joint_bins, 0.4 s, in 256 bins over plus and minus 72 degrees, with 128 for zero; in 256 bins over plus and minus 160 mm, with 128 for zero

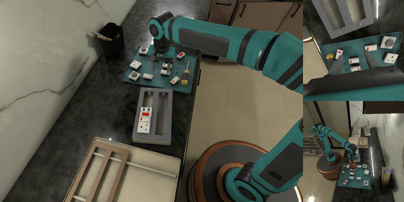R joints 43 3 99 1 78 55, 518 -427 118, 1 1 -100, 99 -15 1, 62. Base. Camera 513 157 692, 6 -57 -82, -100 -6 -3

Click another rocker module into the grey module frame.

139 135 121 128 128 122 143 128 128 128
